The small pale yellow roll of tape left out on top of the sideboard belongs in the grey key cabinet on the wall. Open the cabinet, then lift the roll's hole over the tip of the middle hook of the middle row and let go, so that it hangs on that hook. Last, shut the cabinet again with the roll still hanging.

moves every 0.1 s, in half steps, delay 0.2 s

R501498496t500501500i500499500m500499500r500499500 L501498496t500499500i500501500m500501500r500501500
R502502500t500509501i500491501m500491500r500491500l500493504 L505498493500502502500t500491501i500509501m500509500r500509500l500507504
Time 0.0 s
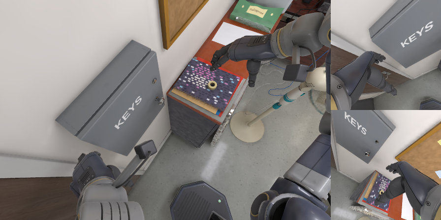C567 R542598319500600500416500555096t515488623i521606624m504606625r487607622l472604602e611602281 L459604256500600500584500445096t515512623i521394624m504394625r487393622l472396602e447589180

R503506503t500512501i500487501m500488500r500488500l500491505 L512500489499506506500t500488501i500513501m500512500r500512500l500509505
R505516511500502500500t500515501i500487501m500488500r500488500l501491504 L526502488499510513500t500485501i500513501m500512500r500512500l501509504
R509528521500504500500t500508500i500498500r500494500l501494503 L543506489498516519500t500487500i500512500m500512500r500512500l501510504e507506513
R511540532500504500500t500513500i500494500r500494500l500495502 L554510496499522523500t500488500i500511500m500512500r500512500l500508502
R513550542500506500500t500503500i500497500m500496500l500495502 L559516508497526525500t500489500i500510500m500512500r500512500l500509501
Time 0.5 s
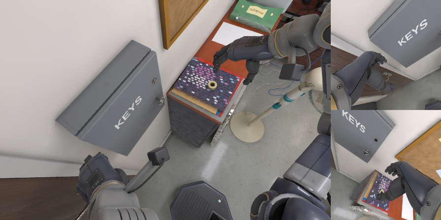C567 R543601323500600500417500556073t515504624i521591626m504592625r488592622l473594607e611605281 L464605254491600499579507439069t515495625i521412626m504409625r488409622l473407608e448589181

R514556546502506500500i500496500m500495500r500496500 L556520521498526527500t500495500i500504500m500505500r500505500l500505500
R514560546502506500500t500511500i500495500e504534499 L549524528498526527500t500497500i500504500m500505500r500505500l500505500
R514560544502506500500t500499500i500499500e506534499 L544524533498526527500t500501500i500501500m500501500l500504500
R513560542502506500500e500536500 L541524536498526527500t500491499i500506499m500503499
R513560542500506500500e498536500 L539526537498526527500t500498500i500501500m500502500
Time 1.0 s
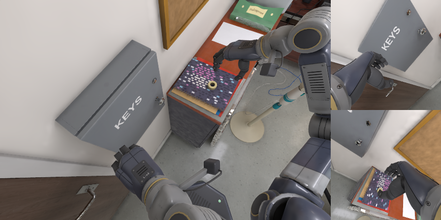C567 R547618336500600500420500560057t515514625i521585626m504587625r488587622l472589609e612615282 L477610261465594502557523421049t515486624i521421626m504421625r488421622l473419609e454589188

R513560542500506502500e496534501 L535526539498524527500t500491499i500505500m500504500e527514531
R513562542502506502500 L532524542498524527500t500503500i500499500m500500501e527516529
R513562542502508500500t500499500 L530524545498526527500m500499500e526512525
R511562539500508500500 L528526543498526527500e523510522
R510564537500506500500 L528526543498526527500i500499500e520510518
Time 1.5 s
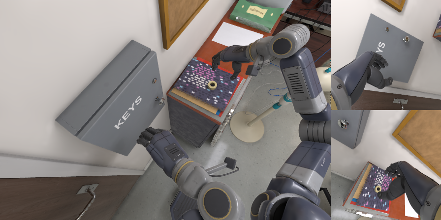C567 R550635349500600500424500565064t515507625i521587626m504587625r488587622l472589609e611625282 L486617274443582510529531410043t515482624i521424625m504423626r488422622l473420609e461591195

R512564536502506500500 L526524543497526525500e522508518
R512564536502506500500 L524526544497526525500
R512566536500506500500 L520526547500526527500
R510566535500506500500 L519524547500526527500
R509568533502506500500 L518524545498526527500
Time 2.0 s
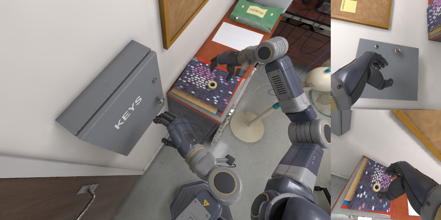C567 R553654361500600499428500570065t515507625i521587626m504587625r488587622l472589609e608633282 L492624288428565524497532405046t515484624i521423625m504422625r488422622l473420609e467594200

R511568530502506500500e486524503 L516524546498528527500
R510566528502506500500e484522503 L515526548498528527500
R510566526502506500500e481522506 L512524546498526527500
R507562523500506500500 L510522545497524525500
R506552517500506500500 L509522543499524523500
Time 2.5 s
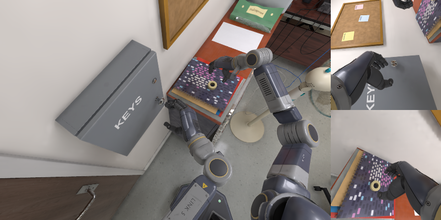C567 R556676371500600500433500574065t515507625i521587626m504587625r488587622l472589609e604640283 L496631305421544543463523410046t515484624i521423625m504422625r488422622l473420609e471599204

R504536509 L505516532500520518500e512510510
R503520503502502500500 L502508518501512512500e509502504
R502508500 L502500508501506506500
R502502498
hold
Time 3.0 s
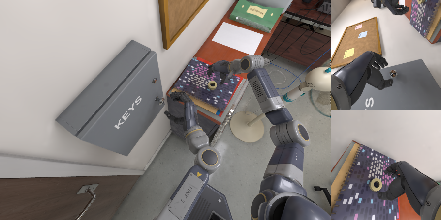C567 R557684374500600500435500576065t515507625i521587626m504587625r488587622l472589609e601644283 L497634313422534553450516415046t515484624i521423625m504422625r488422622l473420609e473601205

hold
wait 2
R501496496
R501494494 L501498494
R501494494 L500496492
L501496494
